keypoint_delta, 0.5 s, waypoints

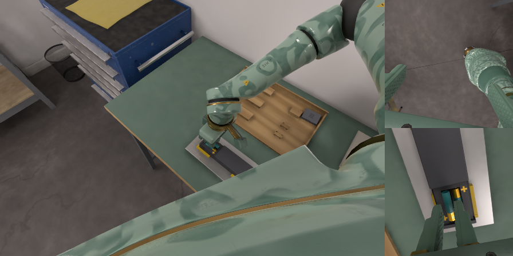R 72 551 267, 0 100 1, -67 0 -74, 15. L -569 146 12, 0 100 0, 92 0 40, 110. Base. Head -23 60. Camera 1481, 0 87 50, 100 0 0

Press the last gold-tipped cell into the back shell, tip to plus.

R500506500490499490510499512 L500500500 B500500500 E500500
